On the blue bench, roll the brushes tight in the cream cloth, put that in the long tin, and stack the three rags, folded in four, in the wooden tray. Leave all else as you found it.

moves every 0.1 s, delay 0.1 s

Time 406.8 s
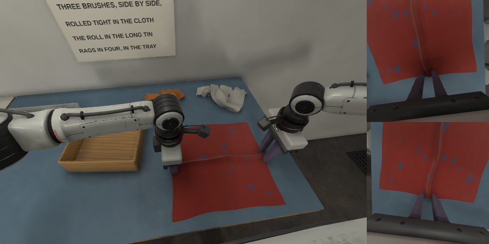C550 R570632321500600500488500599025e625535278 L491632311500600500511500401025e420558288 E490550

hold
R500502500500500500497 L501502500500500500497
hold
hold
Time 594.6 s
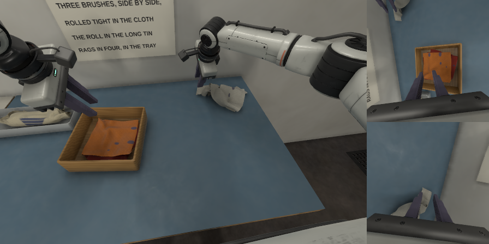C550 R517610399494590543483456588036e570542313 L435587336510593535512534407029e376532259 E490550

R503523513500503501496
R502521510500502501496
R501519508501501501500
R501516506501501500500
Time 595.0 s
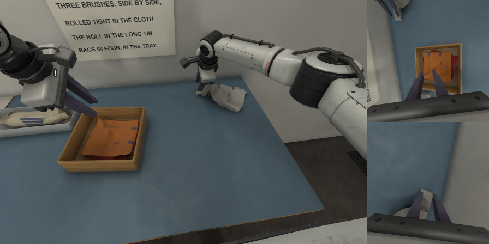C550 R519622405494590543488457589032e562550313 L435587336510593535512534407029e376532259 E490550

R500514504500501500496
R499512503500500500496
R500512502500500500496
R500510502501500500496
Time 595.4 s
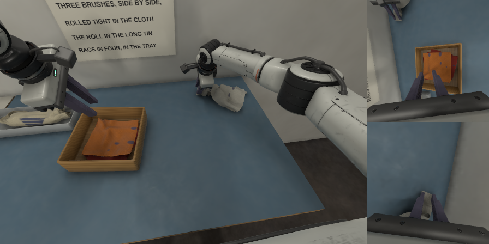C550 R519627406494590543489457589023e558552313 L435587336510593535512534407029e376532259 E490550

R500508502501500500496
R500506500500500500496
R500506500499500500496
R500505500499500500496
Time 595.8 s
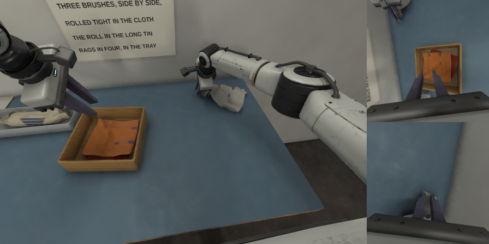C550 R519629407494590544489455589015e557554313 L435587336510593535512534407029e376532259 E490550

R501505499500500500496
R501504499500500500497
hold
R500503500500500500497
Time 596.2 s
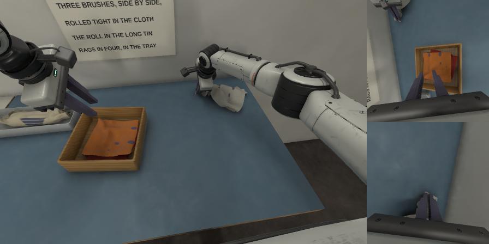C550 R519630407494590544489456589006e557554312 L435587336510593535512534407029e376532259 E490550

R499503499
R494502495
R488501490499500500500e502496501
R486501486e504495502 L500500500
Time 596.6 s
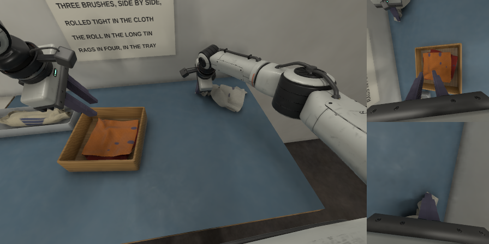C550 R518630406494589544489455589000e557554312 L435587336510593535512534407029e375532259 E490550

R486501485
R487501484499500500500
R487501483
R488501482499500500500
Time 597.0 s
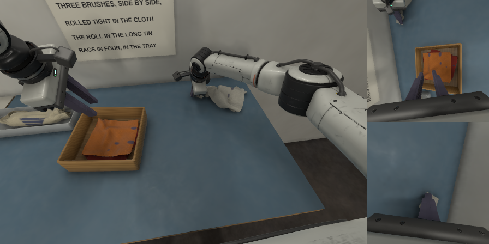C550 R511630399494590543489456589000e560552313 L435587336510593535512534407029e375532259 E490550

R489501481498500500500
R489501480
R489501479498500500500
R491501477498501500500
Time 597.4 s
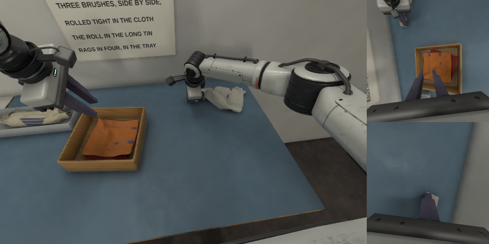C550 R506630392495590542488457590000e562551313 L435587336510593535512534407029e376532259 E490550

R491501475498502500500
R492501474e505495501
R492501473498501500500
R493501472497502500500
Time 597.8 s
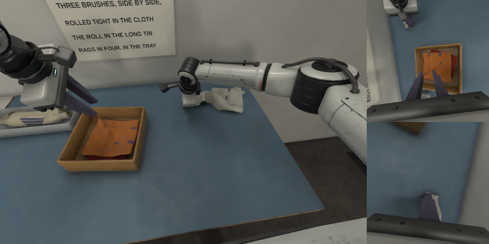C550 R502630381495591541490459591000e565550313 L435587336510593535512534407029e376532259 E490550

R493501471497502500500
R494501471497502500500
R496502471497502499500
R496502470497501499500
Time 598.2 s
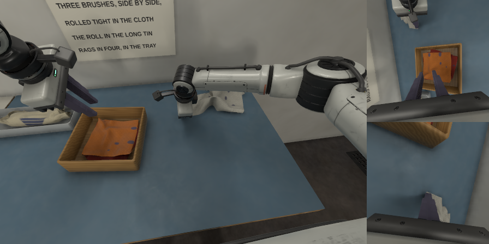C550 R499631368497593537493462592000e567550313 L435587336510593535512534407029e376532259 E490550

R496501469497501500500
R497501469497502500500e503498500
R498502469496502500500e503498500
R498502467496501500500e502499500
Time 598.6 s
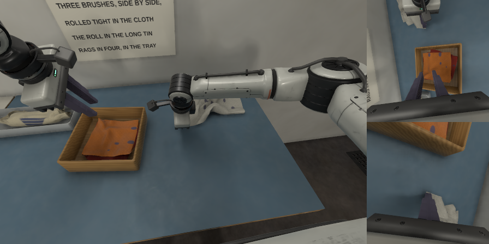C550 R497631355498594534495466594000e569549312 L435587336510593535512534407029e375532259 E490550

R499502466496502500500
R499502466496502500500
R500502468497502499500
R500502480498501499500
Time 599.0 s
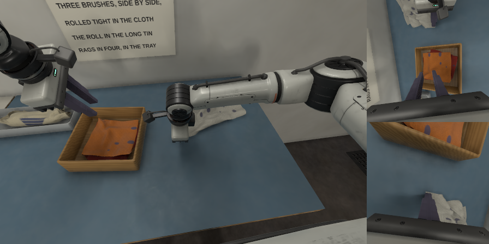C550 R496631340499596530497470595000e570550312 L435587336510593535512534407029e376532259 E490550

hold
hold
R500501500
R500499500499500501506
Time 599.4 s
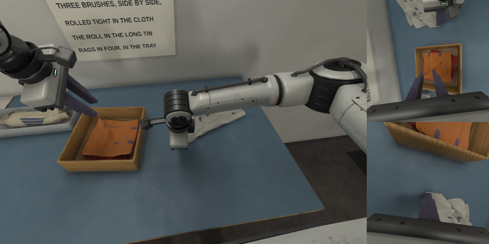C550 R496631335500596528498472596000e570550312 L435587336510593535512534407029e376532259 E490550

R500489501 L502500499
R501477502499499502507 L504500499499500500503
R503473502499499502500 L505499498
R505475503499500501506 L508500498499500500504
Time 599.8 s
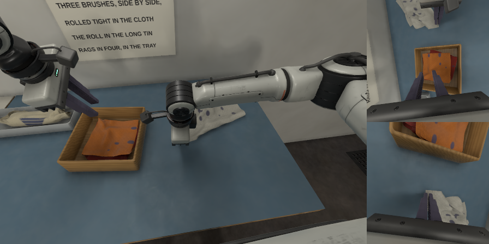C550 R497624335497596527498473596004e572548312 L436587335510593534512533406029e376532259 E490550

R510478505498501501500 L512501497498499500500
R516479509497501500505 L516503497497497499505
R524480513497502500500 L523504497496496499500
R531481517497502500505e524486494 L528506496495495500507
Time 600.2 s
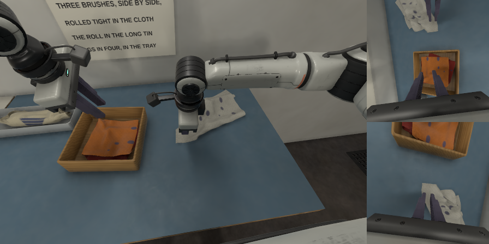C550 R503614338497597524499476597015e578543312 L442587334509594532515530406034e378532263 E490550

R536483519497502500500 L532508496495493500500
R538485520497503500505 L534509496495492499500
R537489519497503500500 L534510497495493499500
R535493519497503500503 L533510499495494500500
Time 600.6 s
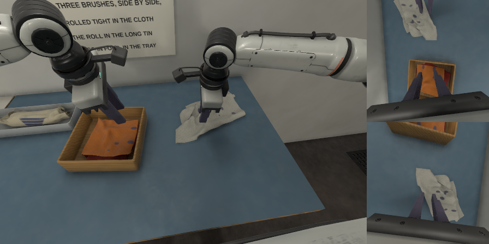C550 R519607346497598519503481598025e590538308 L456591332507597525525522406036e387531273 E490550

R531497517497503500500 L531510500495494500500
R528500515498502499504 L530511500496494500503
R527501513498502499500 L529512500496495500500
R527501513498502500503 L529513501497496501504e529501516
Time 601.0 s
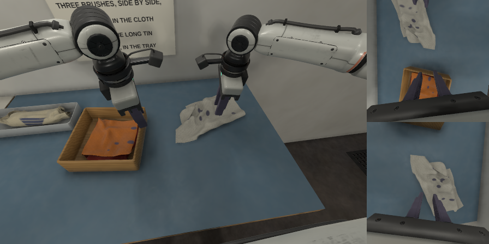C550 R532606353498599515507485599032e597538304 L470596332504598518534516407036e400533282 E490550

R526501513498502500500e509497495 L530514502497495501500
R526501513498503500504 L530515502497495501500
R525502513498503500500 L530517502497496501500
R524504511498502500503 L530518502497496501500
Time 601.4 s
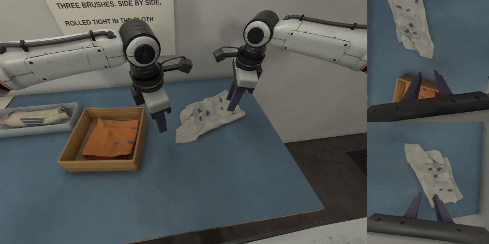C550 R544606359498599512510489599039e602537302 L484603332501599513540511409040e414534289 E490550

R523504511498502499500 L531518503497496501500
R522505510498502499500 L529518503497496501500
R513504506 L517511502
R504501502 L505503501
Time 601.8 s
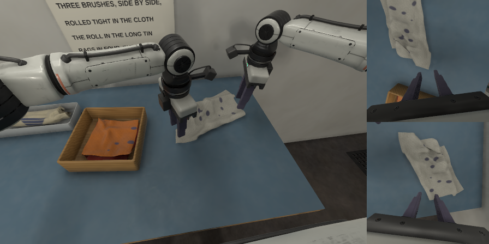C550 R554608363499600508513492599042e603539300 L496610333499600508546508411040e429539293 E490550

hold
hold
L500504505502507500500
L499508510504513501500
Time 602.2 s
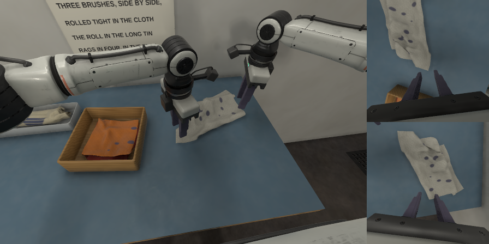C550 R554608364499600509513492599042e603539300 L497611334499600509542509410040e431540293 E490550

L498509511504515502500
L499509510504515502500
L499509509504514502500
L499509508503512501500
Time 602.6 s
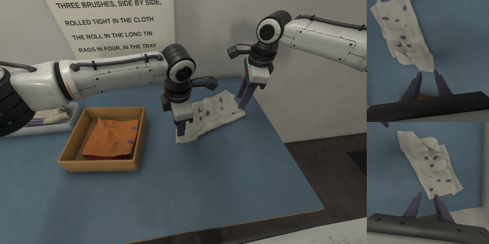C550 R554608364499600509513491599042e603539300 L496615338499599515523515404040e431541293 E490550

L499509508503511501500
L500510507503510502500
L500510505502508502500
L500509504502506501500
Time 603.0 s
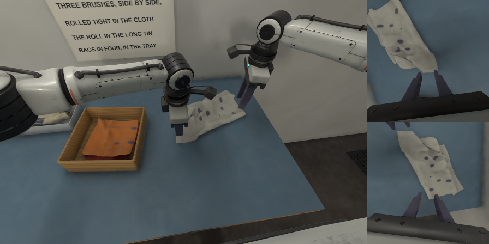C550 R554608364499600509513491599042e603539300 L496619342499598519506519402040e431543293 E490550

L499509503501504500500
L500510501501502500500
L500510501
L500510500e501500500
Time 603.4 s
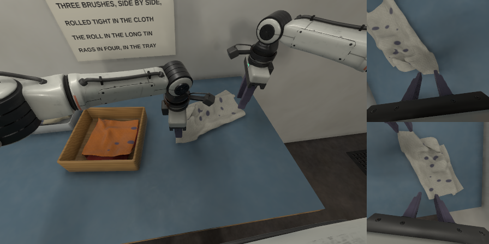C550 R554608364499600509513491599042e603539300 L496623343500598521501521402040e431545293 E490550

L500510500500500500500e501500500
L500510500e502505500
L500510500
L500509500
